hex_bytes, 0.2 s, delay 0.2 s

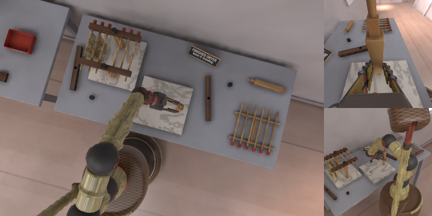R 86 1272 99, 70 69 -17, -25 2 -97, 29. Base. Camera 1412, 0 100 7, 100 0 0

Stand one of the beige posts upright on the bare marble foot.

7987F5865800800800DB2800800800
